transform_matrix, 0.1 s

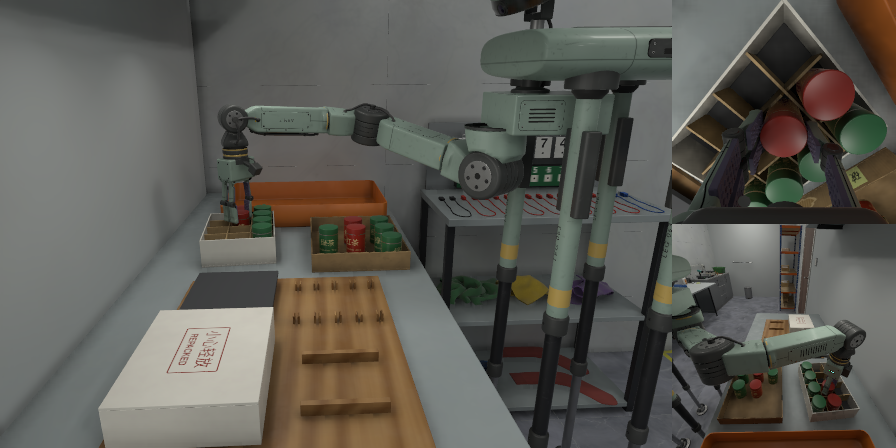R 828 -169 90, 0 0 -100, -64 -77 0, 47. Base. Camera 620 1063 440, -4 -95 -30, -100 4 -1
matrix: 0.767 -0.642 -0.004 0.828 -0.642 -0.767 -0.001 -0.169 -0.002 0.003 -1.000 0.090; gripper: 0.047
base: 0.000 0.000 0.000

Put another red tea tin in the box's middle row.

matrix: 0.767 -0.641 -0.003 0.827 -0.641 -0.767 -0.001 -0.169 -0.001 0.003 -1.000 0.087; gripper: 0.042
